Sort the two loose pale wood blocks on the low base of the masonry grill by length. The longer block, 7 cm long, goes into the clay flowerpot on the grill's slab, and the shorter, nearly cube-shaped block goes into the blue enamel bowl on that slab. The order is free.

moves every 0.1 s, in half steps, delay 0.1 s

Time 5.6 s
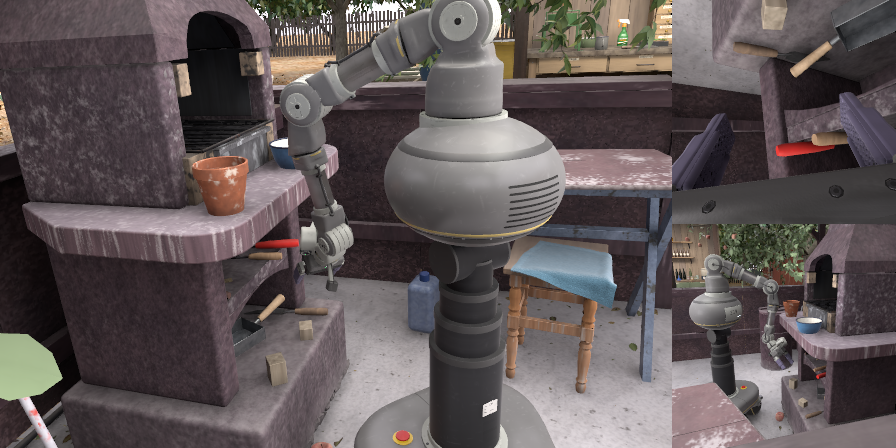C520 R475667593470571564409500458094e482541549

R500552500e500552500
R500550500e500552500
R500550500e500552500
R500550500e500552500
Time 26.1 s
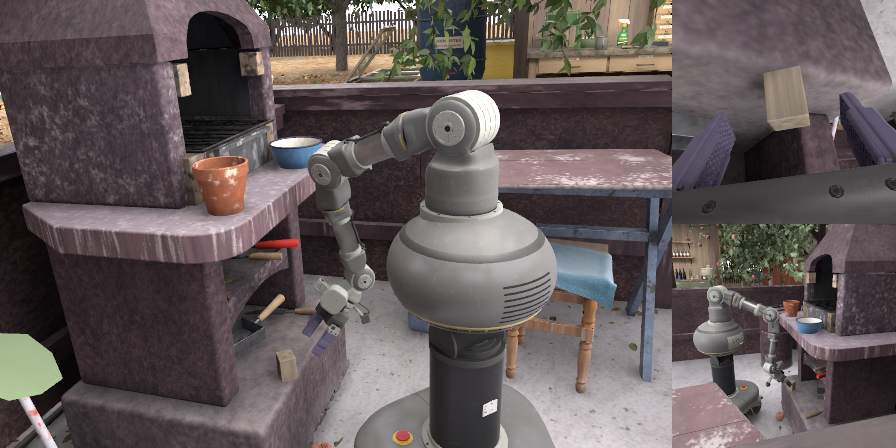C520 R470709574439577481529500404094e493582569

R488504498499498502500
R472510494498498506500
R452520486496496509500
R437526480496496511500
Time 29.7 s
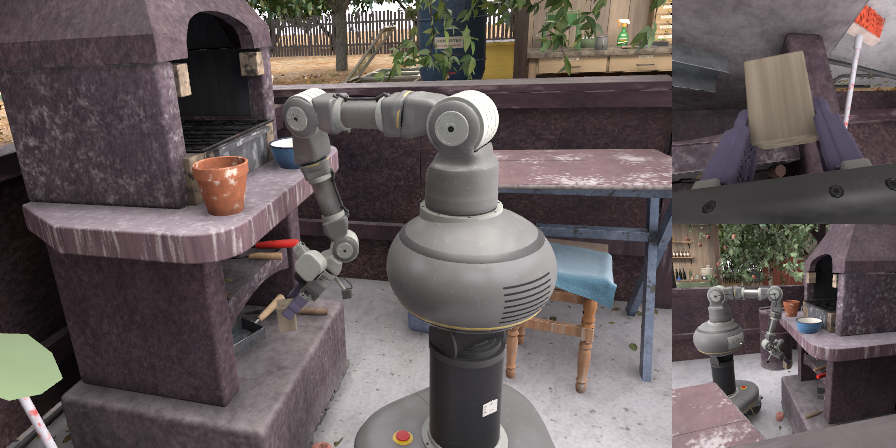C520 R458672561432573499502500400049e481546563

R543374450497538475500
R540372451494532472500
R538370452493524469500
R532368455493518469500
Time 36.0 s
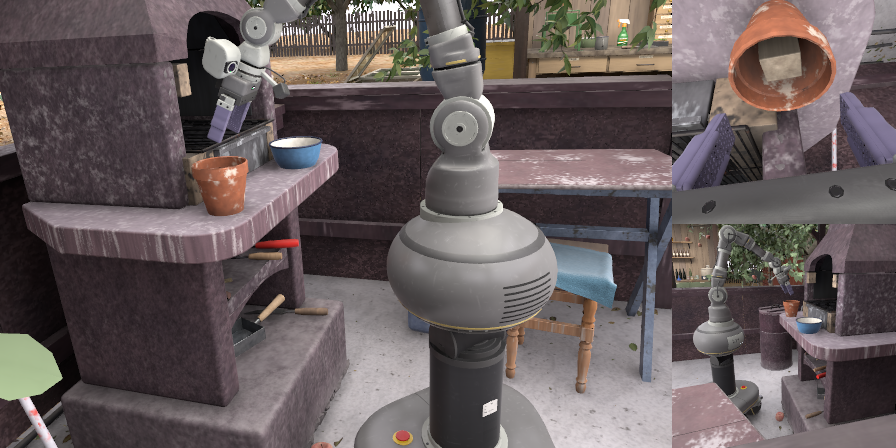C520 R437553537456589509481500402094e537462519

hold
hold
hold
hold
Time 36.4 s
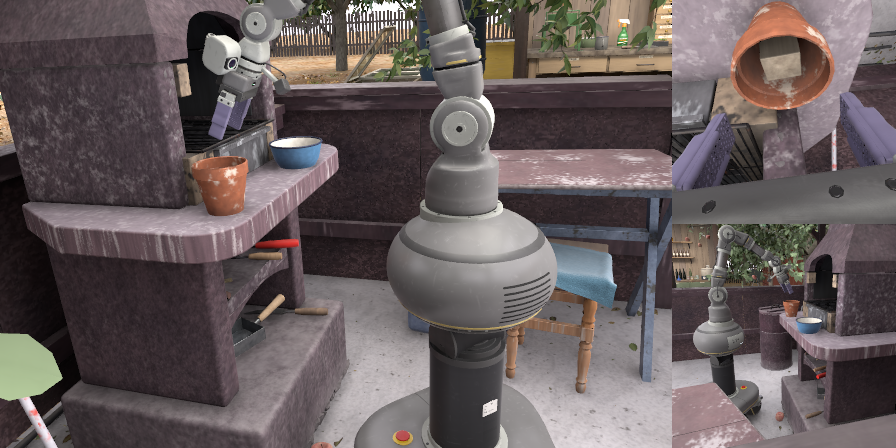C520 R438552537456590509481500402094e538461519

hold
hold
hold
hold
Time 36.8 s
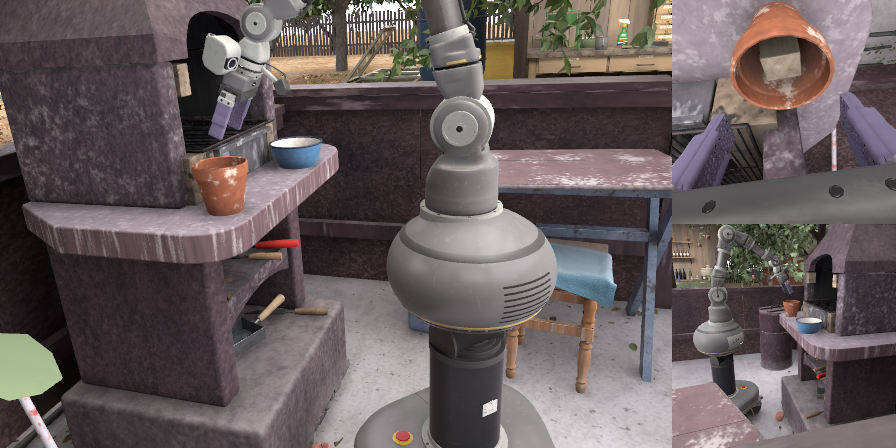C520 R438552537456590509481500402094e538461519

hold
hold
hold
hold
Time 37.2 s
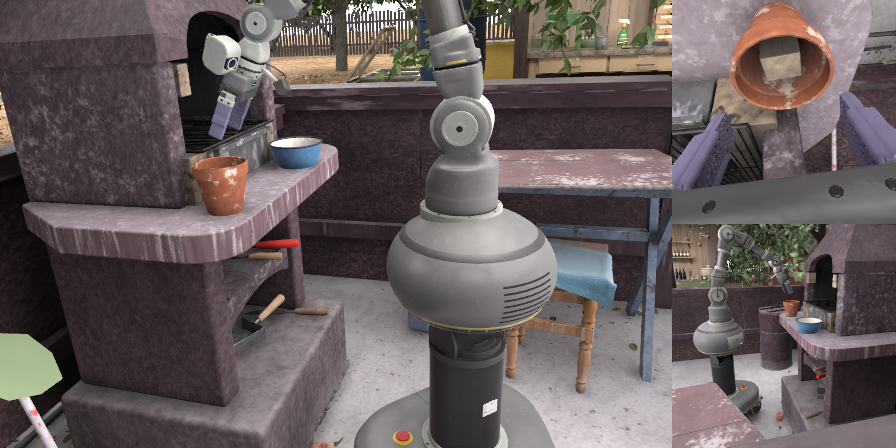C520 R438552537456590509481500402094e538461519

done
